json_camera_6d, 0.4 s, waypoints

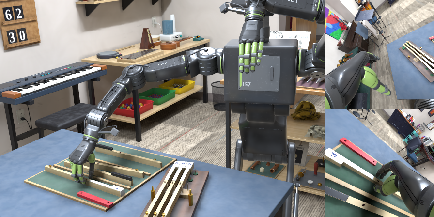R -282 257 1552, 5 95 31, -58 29 -76, 25, tips 15 27 124, 24 66 126, 6 67 125, -10 41 66, -21 39 60. L 267 -140 1339, 6 95 32, 32 -32 89, 96, tips 15 12 123, 21 -106 124, 4 -106 125, -13 -107 122, -28 -104 102. Base. Camera 1556, -5 -95 -32
{"right": {"position": [-0.282, 0.257, 1.552], "rotation": [0.813, 0.142, -0.565, -0.580, 0.286, -0.763], "gripper": 0.025, "thumb": [0.015, 0.027, 0.124], "index": [0.024, 0.066, 0.126], "middle": [0.006, 0.067, 0.125], "ring": [-0.010, 0.041, 0.066], "little": [-0.021, 0.039, 0.060]}, "left": {"position": [0.267, -0.140, 1.339], "rotation": [-0.945, -0.053, 0.323, 0.323, -0.318, 0.891], "gripper": 0.096, "thumb": [0.015, 0.012, 0.123], "index": [0.021, -0.106, 0.124], "middle": [0.004, -0.106, 0.125], "ring": [-0.013, -0.107, 0.122], "little": [-0.028, -0.104, 0.102]}, "base": [0.000, 0.000, 0.000]}

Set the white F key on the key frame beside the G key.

{"right": {"position": [-0.282, 0.260, 1.552], "rotation": [0.813, 0.143, -0.565, -0.580, 0.287, -0.762], "gripper": 0.015, "thumb": [0.016, 0.037, 0.124], "index": [0.021, 0.060, 0.126], "middle": [0.004, 0.060, 0.126], "ring": [-0.010, 0.041, 0.067], "little": [-0.021, 0.039, 0.060]}, "left": {"position": [0.267, -0.140, 1.339], "rotation": [-0.945, -0.054, 0.323, 0.323, -0.317, 0.892], "gripper": 0.096, "thumb": [0.015, 0.012, 0.123], "index": [0.021, -0.106, 0.124], "middle": [0.004, -0.106, 0.125], "ring": [-0.013, -0.107, 0.122], "little": [-0.028, -0.104, 0.102]}, "base": [0.000, 0.000, 0.000]}
